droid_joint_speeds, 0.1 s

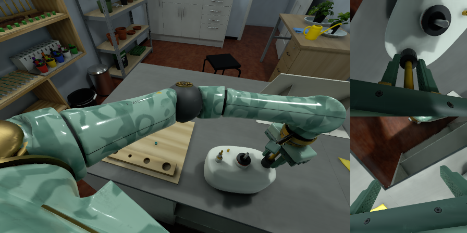R joints 87 78 -90 144 -132 104 -146, 305 -290 189, 0 0 -100, 0 100 0, 110. L joints 82 -6 -81 65 108 -114 64, 498 -77 156, 0 1 -100, 67 74 1, 31. Torso joints 312. Base. Head 35 47. Camera 141 45 597, 56 39 -74, 57 -82 0

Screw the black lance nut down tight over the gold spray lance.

[0.00, 0.00, 0.00, 0.00, 0.00, 0.00, 0.00, 0.00, -0.12, 0.00, 0.18, 0.04, -0.10, -0.16, -1.82, 0.99, 0.000, 0.000, 0.000, 0.00, 0.00, 0.00]
